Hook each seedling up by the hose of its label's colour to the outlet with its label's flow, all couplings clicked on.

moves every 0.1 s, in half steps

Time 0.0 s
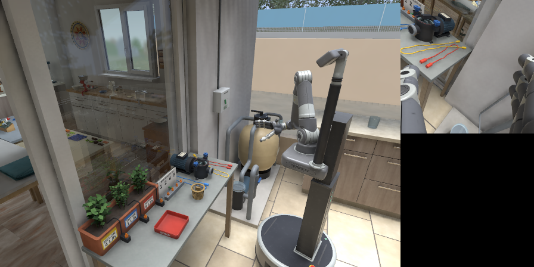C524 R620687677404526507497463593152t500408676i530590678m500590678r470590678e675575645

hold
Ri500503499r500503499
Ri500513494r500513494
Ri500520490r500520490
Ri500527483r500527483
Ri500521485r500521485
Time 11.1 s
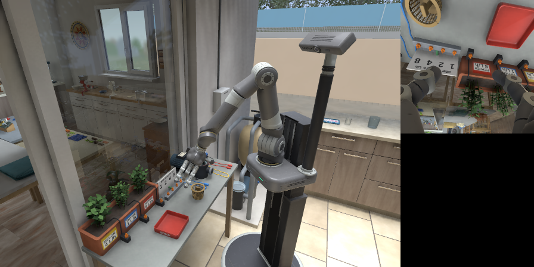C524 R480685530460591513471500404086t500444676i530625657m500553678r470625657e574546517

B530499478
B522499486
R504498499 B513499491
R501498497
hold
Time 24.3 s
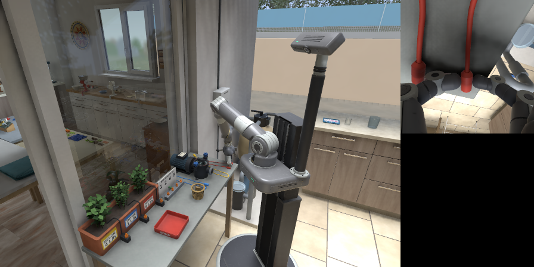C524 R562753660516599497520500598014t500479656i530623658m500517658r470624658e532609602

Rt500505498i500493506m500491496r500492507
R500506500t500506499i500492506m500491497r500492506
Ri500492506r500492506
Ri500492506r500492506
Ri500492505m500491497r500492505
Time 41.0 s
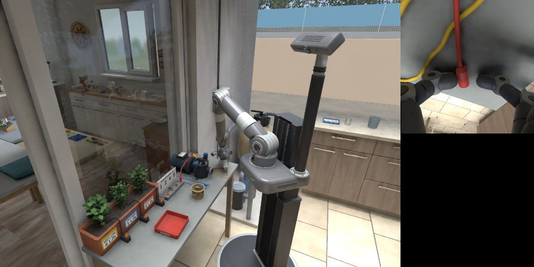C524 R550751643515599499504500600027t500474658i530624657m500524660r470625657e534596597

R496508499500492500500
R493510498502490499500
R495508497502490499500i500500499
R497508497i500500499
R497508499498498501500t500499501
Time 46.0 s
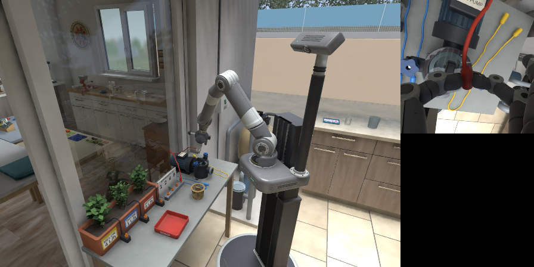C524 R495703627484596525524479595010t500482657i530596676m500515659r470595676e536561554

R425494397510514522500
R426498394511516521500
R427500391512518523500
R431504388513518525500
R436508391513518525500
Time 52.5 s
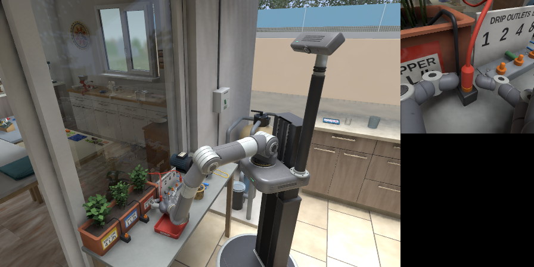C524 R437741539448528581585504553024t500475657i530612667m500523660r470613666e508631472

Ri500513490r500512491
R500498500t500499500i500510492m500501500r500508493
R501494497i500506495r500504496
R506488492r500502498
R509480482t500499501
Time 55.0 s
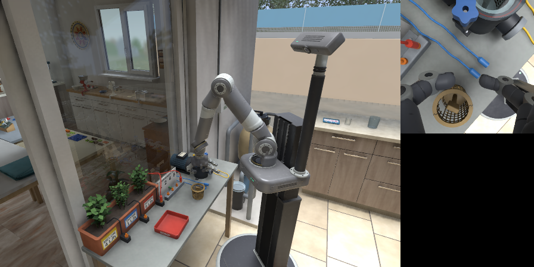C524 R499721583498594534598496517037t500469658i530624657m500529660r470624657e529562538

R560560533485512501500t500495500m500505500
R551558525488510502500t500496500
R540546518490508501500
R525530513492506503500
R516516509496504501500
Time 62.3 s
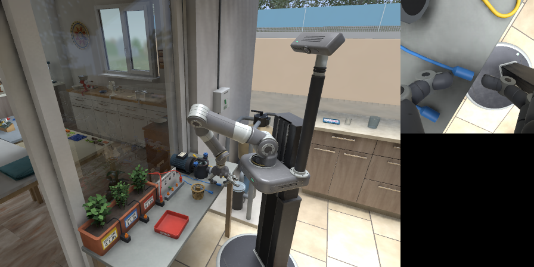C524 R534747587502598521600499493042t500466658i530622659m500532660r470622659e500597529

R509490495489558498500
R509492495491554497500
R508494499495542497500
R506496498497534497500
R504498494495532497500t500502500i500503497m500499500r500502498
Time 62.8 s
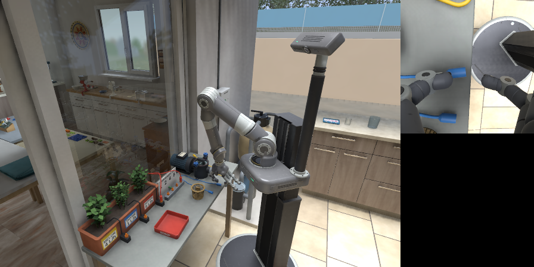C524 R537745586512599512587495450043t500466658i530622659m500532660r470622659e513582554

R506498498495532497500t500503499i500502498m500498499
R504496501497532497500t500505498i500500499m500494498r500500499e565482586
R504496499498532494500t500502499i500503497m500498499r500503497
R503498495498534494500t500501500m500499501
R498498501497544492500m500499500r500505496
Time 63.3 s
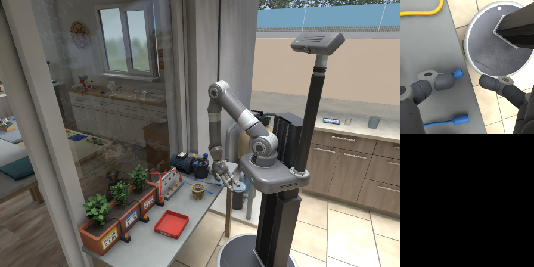C524 R538744585519598505566491426036t500469657i530620661m500528659r470620661e529578575

R493498504499556490500t500501501m500499501r500505496
R487498506500560487500t500501500i500504496m500498500r500503497
R484498508502560487500t500502500i500505496m500499501r500502498
R484498508503560484500i500504496m500498500r500501499
R484498508502558482500t500502500i500505496r500503497
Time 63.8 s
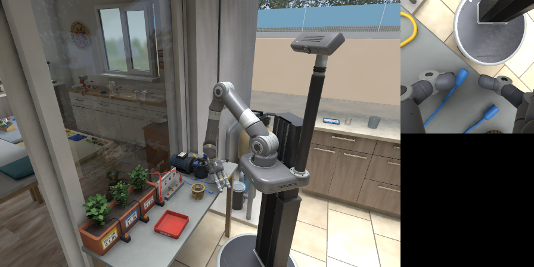C524 R535743587530595492514487402033t500471658i530621660m500527660r470622660e535581586

R484498508504556482500t500501500i500503497
R485500507507552483500t500503499i500501499m500494498r500500499
R489500506506538485500t500500499i500503497m500499500r500503497
R493500504503524491500t500503499i500502498m500496499r500502498
R497498503503512495500t500500501i500505496m500500501r500506495
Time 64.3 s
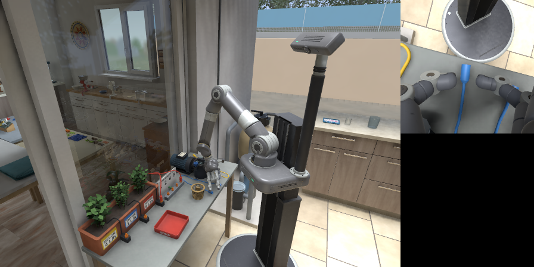C524 R531743588538591482471493404027t500473657i530620661m500523659r470619662e533586588

Rt500503500i500503498m500495499r500503497
Rt500501500i500505496m500502501r500505496
Rr500503497
R500502500
R499508498501502502500
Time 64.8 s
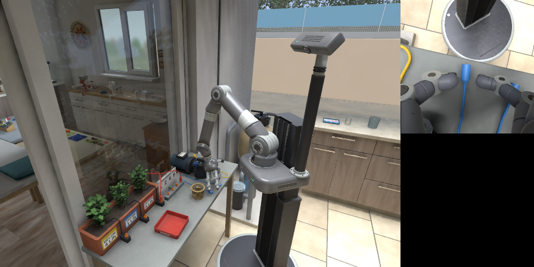C524 R531743588539590482470494405026t500474657i530623659m500523660r470624657e532586588

R499514498501504504500i500502498
R503524497
R505534496501502502500
R505534496
R503528497i500503497
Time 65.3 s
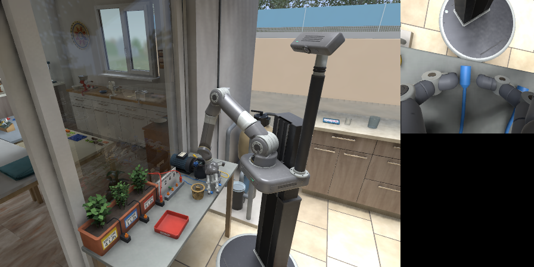C524 R532750587536591482468494406026t500474657i530623659m500524660r470625657e530591590

R502518499
R502510499
Rt500499501
Rt500501502i500502498m500497500
Rt500503502m500496500
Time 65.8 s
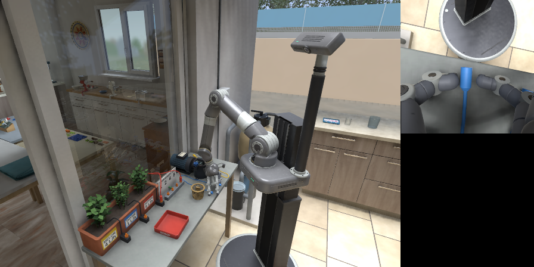C524 R532752588536592482468494406025t500475656i530622659m500523660r470625656e529593591

Rm500495500
Rt500503501m500495500
Rt500503501m500495500
Rm500495500
Rt500497501m500499500
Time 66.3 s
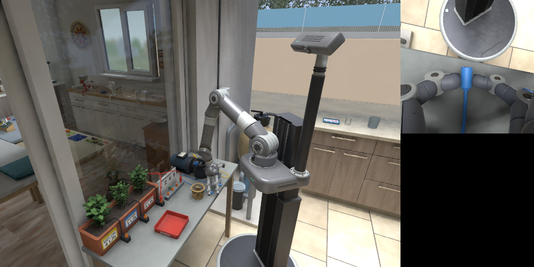C524 R532752588536592482468494406015t500479657i530621660m500516660r470625656e529593591

R501506496t500500501i500502498m500497498r500498502
Rt500503499i500499501m500493496r500493506
Rt500506499i500495504m500490495
Ri500492506r500493506
Rt500506499i500492506m500491496r500493506
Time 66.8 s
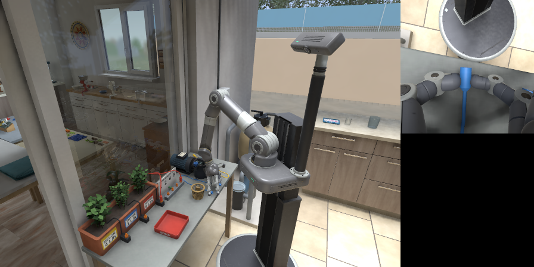C524 R532752588536592482468494406012t500479656i530616664m500514659r470623658e530593591

Ri500492506r500492506
Rt500506498i500492505
Rt500507498i500495503m500490496r500492506
hold
Ri500496502
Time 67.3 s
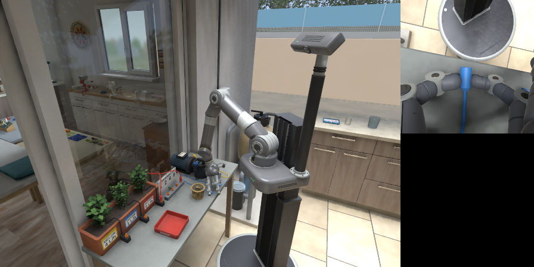C524 R532752587535592481468493406011t500479656i530606671m500514659r470621659e530593591

R501504497t500511495i500497501m500483490r500492506
R499500498t500519490m500471480
R497496497t500524486i500497501m500465472
R493486498i500494503r500492506
R488476496t500524485i500494503m500463471r500492506
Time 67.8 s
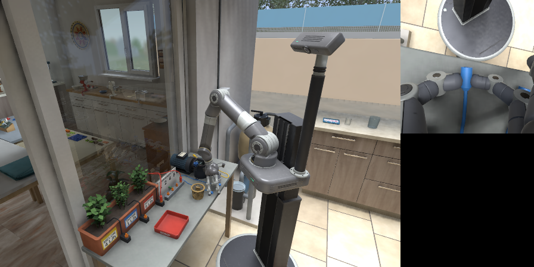C524 R531751587536592481468493406010t500481657i530600673m500514660r470616664e530592591

R484466495i500495503r500492505
R477458495499498498500t500520488i500493503m500467476r500492505
R475450494499496498500t500517490i500492504m500471480r500492505
R473446494500496500500t500514492i500493503m500475484r500492505
R473444494500496500500t500512493i500496501m500478487r500492504
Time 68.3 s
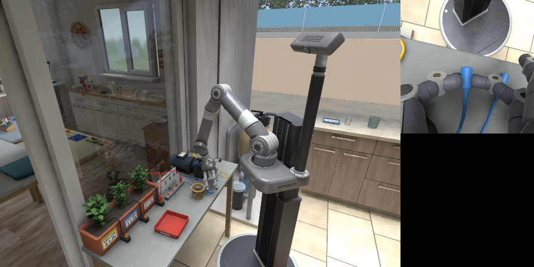C524 R525739585537591482470494405010t500481657i530590679m500514660r470604672e532583585

R473442494499496498500t500513493i500500499m500477486r500491504
R470442493499496496500i500503498r500491504
R472440493499496496500t500516490i500505498m500473482r500495503
R474434492t500519489m500470479r500498501
R477428493501498497500t500521486i500503499m500467475
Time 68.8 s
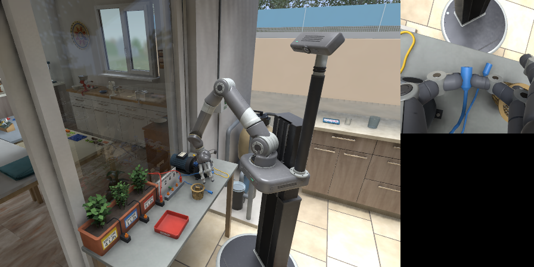C524 R517721584539591483473494404010t500481657i530592677m500514660r470594677e536573577

R480420496501498496500t500523485m500464472r500501500
R480412498501498496500t500524484m500462470
R481400500503500497500
R485390501503502497500
R488380502505504496500
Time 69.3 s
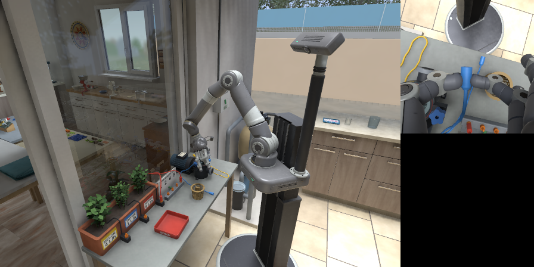C524 R512695583541590486474497404009t500481657i530594677m500514660r470595677e545560565

R489374504508504497500
R491370503508506499500
R494368502507508502500
R494366502508508504500
R496368501509508503500
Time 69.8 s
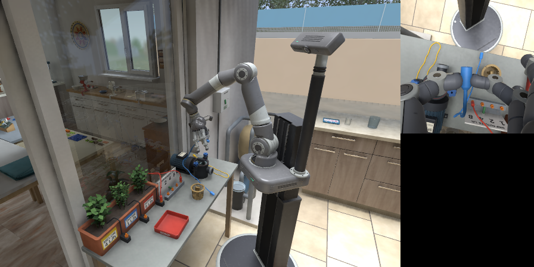C524 R510659584538592491468503405009t500481657i530594677m500514660r470595677e561549549

R496370499510510505500
R494370500511510507500
R494372502511510509500
R494374502512510511500
R494374502515510512500
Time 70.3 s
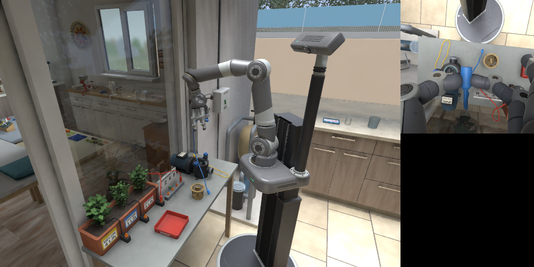C524 R508623583529596498459510409009t500481657i530594677m500514660r470595677e574544537

R495376504515510514500
R495380504513510514500
R495390504513508514500
R497404503513506513500
R496418501510506511500
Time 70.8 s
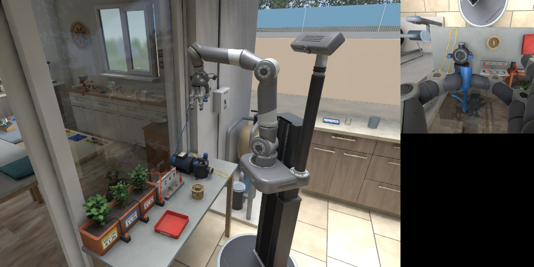C524 R507592584515598508451515414009t500481657i530594677m500514660r470595677e581543531

R497434503508506510500
R499452503506506506500
R497470499505504503500
R497482497503502501500
hold
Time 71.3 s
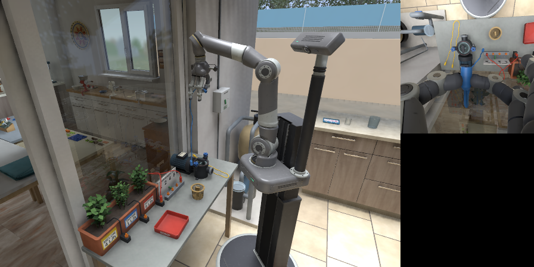C524 R506580584510599513446516417009t500481657i530594677m500514660r470595677e581543530

hold
hold
hold
hold
hold
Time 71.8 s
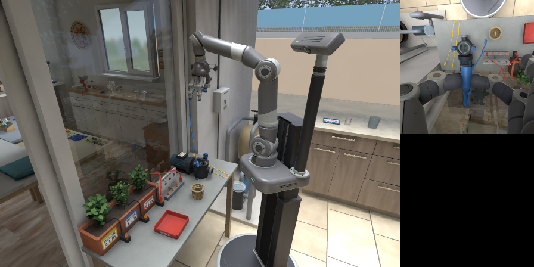C524 R506580584510599513446516417009t500481657i530594677m500514660r470595677e581543530

hold
hold
hold
hold
hold
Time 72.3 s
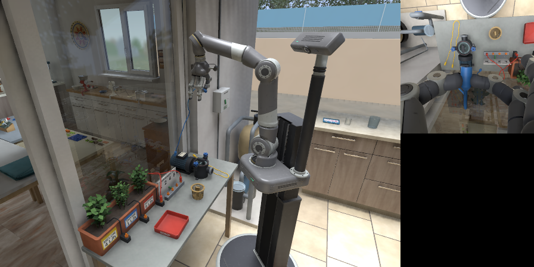C524 R506580584510599513446516417009t500481657i530594677m500514660r470595677e581543530

hold
hold
hold
hold
hold
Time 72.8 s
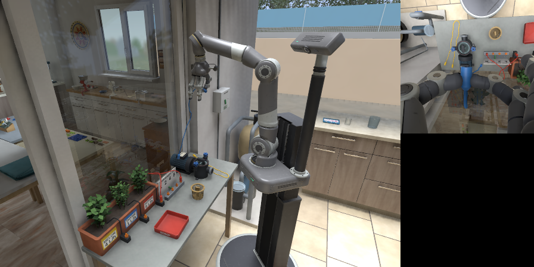C524 R506580584510599513446516417009t500481657i530594677m500514660r470595677e581543530

hold
hold
hold
hold
hold
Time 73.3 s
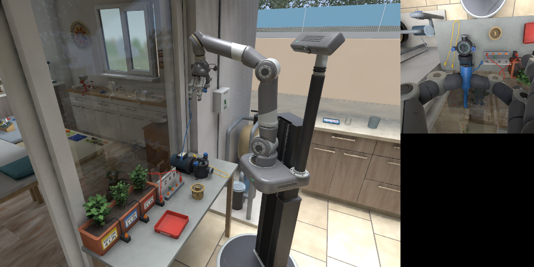C524 R506580584510599513446516417009t500481657i530594677m500514660r470595677e581543530

hold
hold
hold
hold
hold
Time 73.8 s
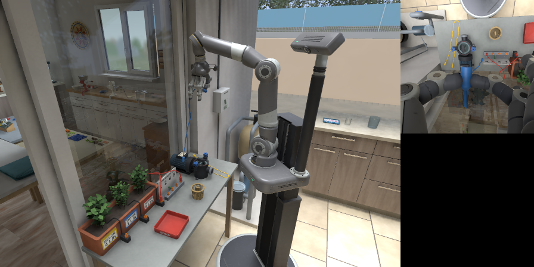C524 R506580584510599513446516417009t500481657i530594677m500514660r470595677e581543530

hold
hold
hold
hold
hold
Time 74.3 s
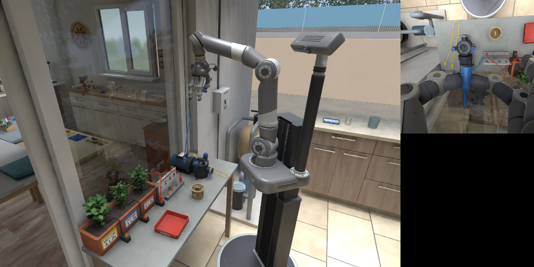C524 R506580584510599513446516417009t500481657i530594677m500514660r470595677e581543530

hold
hold
hold
hold
hold
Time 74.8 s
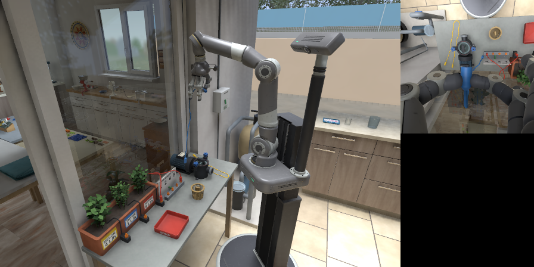C524 R506580584510599513446516417009t500481657i530594677m500514660r470595677e581543530

hold
hold
hold
hold
hold
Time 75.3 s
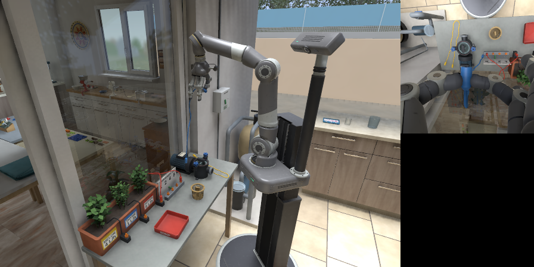C524 R506580584510599513446516417009t500481657i530594677m500514660r470595677e581543530

hold
hold
hold
hold
hold
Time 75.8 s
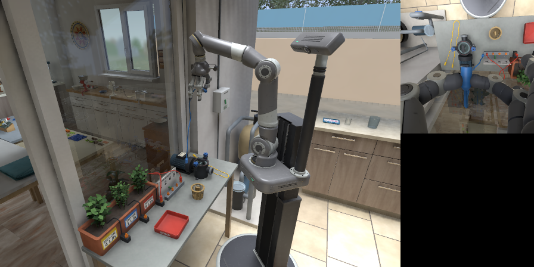C524 R506580584510599513446516417009t500481657i530594677m500514660r470595677e581543530

hold
hold
hold
hold
Rt500524482m500463470
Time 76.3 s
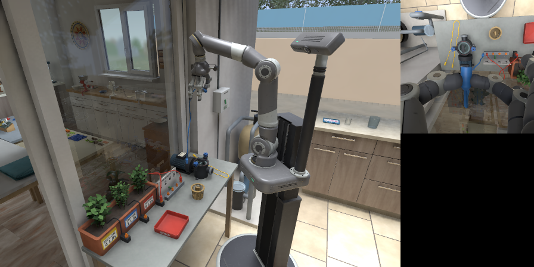C524 R506580584510599513446516417009t500481657i530594677m500514660r470595677e581543530

hold
hold
hold
hold
hold
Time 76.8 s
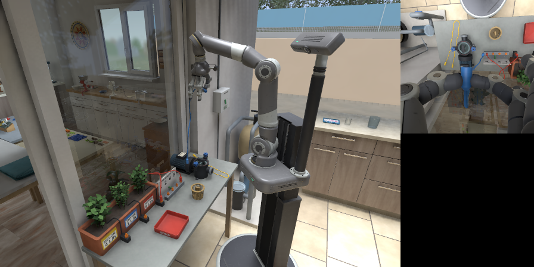C524 R506580584510599513446516417009t500482657i530594677m500514660r470595677e581543530

hold
hold
R498498494
R497496486
R495496472498496501500
R492496458497494503500
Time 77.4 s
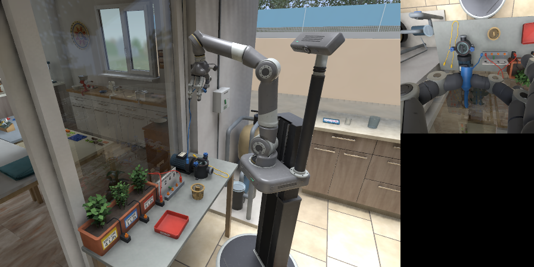C524 R505579581510599512447516417009t500482657i530594677m500514660r470595677e582543529

R488494445497494503500
R485492431497492503500
R482490415495490504500t500522485i500499501m500466474r500498501
R479490401493488504500t500519488i500493503m500470480r500494502
R476488390494486506500t500516490i500492503m500474484r500493503
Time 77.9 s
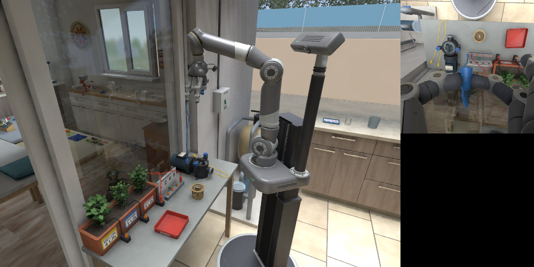C524 R501577560505599509454511412009t500482657i530592678m500514660r470592677e585543526

R474486380492486507500t500513492i500495502m500479488r500496501
R474486374492486507500i500502499r500500499
R472486372492484507500t500515490i500505498m500475484r500503498
R471486370492484507500t500513492m500479487
R471488370492484507500t500516490i500503499m500475484r500503499
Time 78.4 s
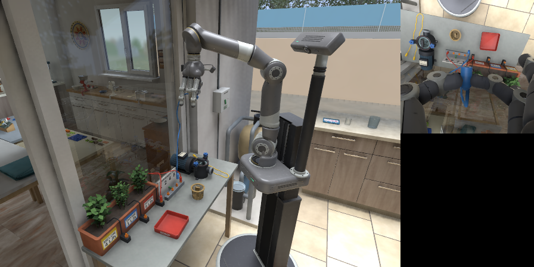C524 R493573525499600503467503406010t500481657i530591678m500514661r470590677e585543524

R472486372492484509500t500518489i500503499m500472481r500503499
R472486372492486509500t500520486m500468477r500503499
R471486370491486510500t500522485m500465474
R469486371491484510500t500524483m500463470
R470486373492484509500e432510504
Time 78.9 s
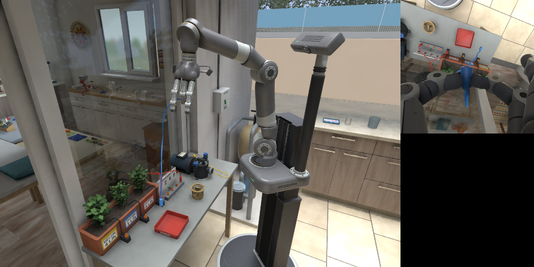C524 R485570488492600496481495402009t500481657i530594677m500514660r470594676e574544525

R470486373493484511500
R469486376493484511500
R470486375493484511500
R472488387494486508500
R474490399494488508500
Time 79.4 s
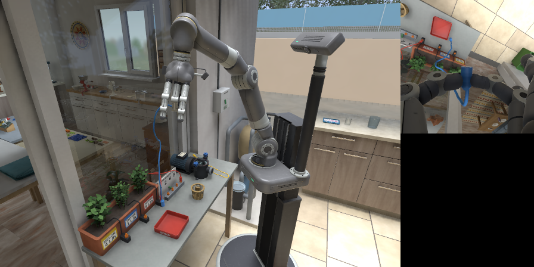C524 R478566454485598490496490401009t500481657i530594677m500514660r470594676e551550517

R474494405495488510500
R474502403495486510500
R473516401495482510500
R472532412495480510500e468530460
R474546431494480508500
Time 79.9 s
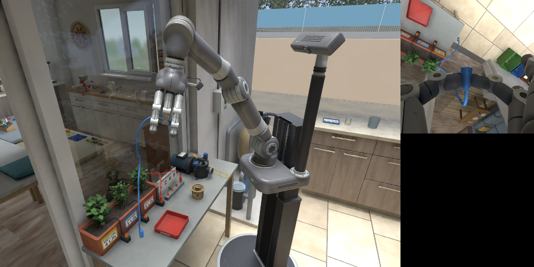C524 R472570427480597484511486402009t500481657i530594677m500514660r470594676e539560500

R476562449492478509500
R479576463492476509500
R483586482492478509500
R485586499494480508500
R491552505496488506500e496494550
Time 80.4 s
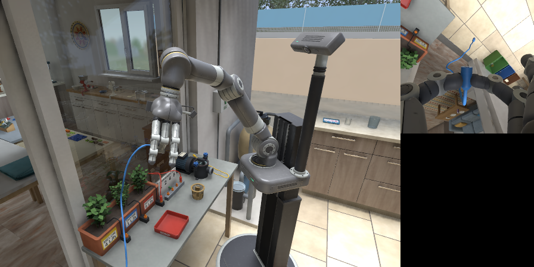C524 R467591418477594475532483407009t500481657i530594677m500514660r470594676e535559512

R497516503
R501502502
Rt500522485i500499500m500466475r500498501
Rt500519487i500494502m500470479r500493503
R497514509498496501500t500516490i500493503m500475484r500491503
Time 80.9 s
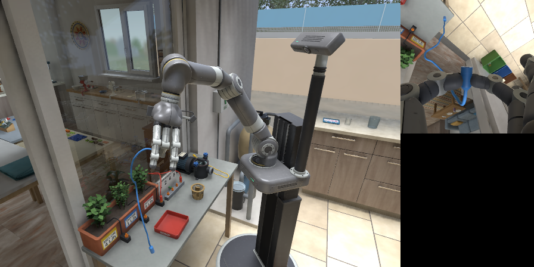C524 R466593419477594474534483408009t500481657i530592677m500514660r470592677e535559515

R495552523497490505500t500513492m500479488r500494502e531476536
R493582541496486508500t500512493i500501500m500481489r500501500e548466549
R492590558496488508500t500514491i500504498m500477486r500505498
R487590568497490509500t500518488i500505498m500472481r500506498
R486584578497494509500t500520486i500504498m500468477r500505498e555474545
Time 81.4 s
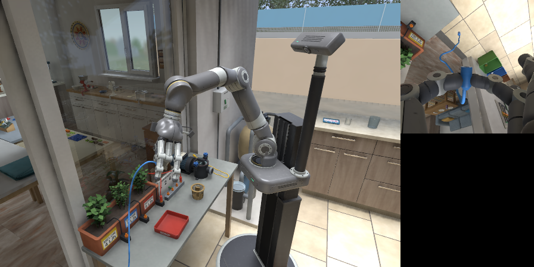C524 R464613430473591469544483412010t500481657i530591678m500514661r470591678e545552528

R490574588496496508500t500524483i500503499m500464472e563472531
R491566598499500509500i500502499m500463470r500502499e575472515
R488560608499502509500t500524482e581474496
R487558612499504509500t500524483
R488556614499506509500t500522485m500466475
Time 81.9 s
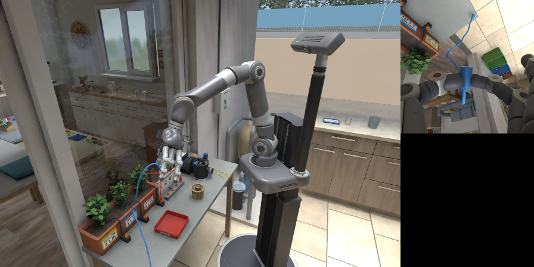C524 R460632458466588467546485412009t500482657i530594677m500514660r470594676e565545532

R488560614497504509500t500519487i500499500m500470479r500498501
R487564612498504511500t500516490i500495502m500474484r500494502
R486570610498504511500t500513492m500479488r500495502
R487574606498504511500t500514491i500499501m500477486r500499501
R488580603498504513500t500517489i500502499m500473482r500503499e474514574
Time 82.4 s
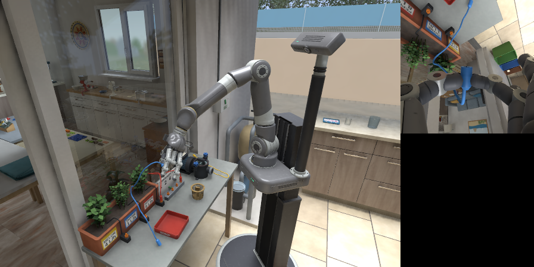C524 R456650489456583466544487411010t500481657i530590678m500514661r470590678e569545537

R488586601498502513500t500519487i500503499m500470479
R488588595496502514500t500521485i500503499m500467475r500503499
R487592587497502516500t500523484i500502499m500464472
R489592580497502516500t500524482m500463470
R490592575496502514500
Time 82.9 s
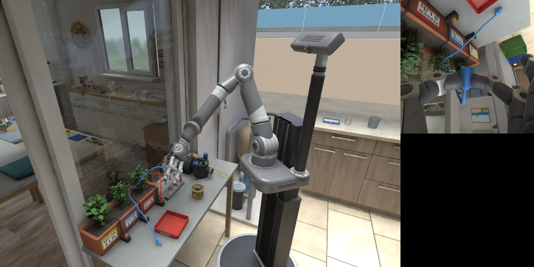C524 R452675514444575464544490411009t500481657i530594677m500514660r470594677e558557569

R488592576496502514500
R488596576497502516500e472598611
R488598578495502516500e479604600
R488598578496502518500e488614595
R490598575496502520500e498622589
